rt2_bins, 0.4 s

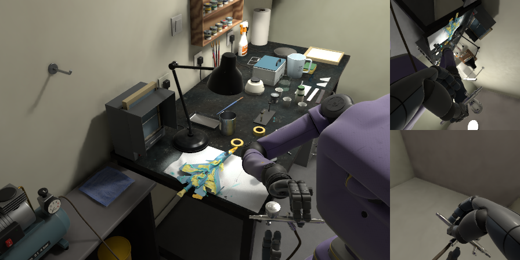R 540 72 354, 43 89 -17, 10 14 98, 4, tips 17 32 105, 26 51 106, 7 51 106. L 601 75 312, -27 -45 85, 44 73 53, 30, tips 17 -18 105, 26 -63 107, 7 -63 107. Camera 905 391 891, -32 -75 -58, -91 40 -2

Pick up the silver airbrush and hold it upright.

0 128 127 128 128 128 128 255 128 128 128 128 128 128 128 128 128 127 127 129 128 128 128 163 128 128 128 128 128 128 128 128 128
